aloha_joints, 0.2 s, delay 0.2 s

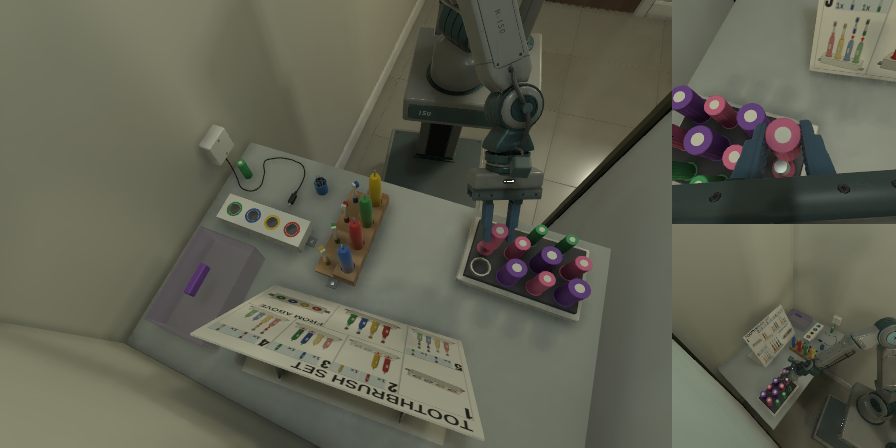R joints 41 25 61 126 -107 20 -83, 585 106 155, 68 14 -72, 20 -98 -1, 29. Torso joints 472. Camera 889 -54 775, -39 -20 -90, -24 96 -11
[0.710, 0.439, 1.067, 2.206, -1.865, 0.357, -1.445, 0.26, 0.472]

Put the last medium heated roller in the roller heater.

[0.736, 0.435, 1.110, 2.265, -1.950, 0.372, -1.350, 0.17, 0.472]
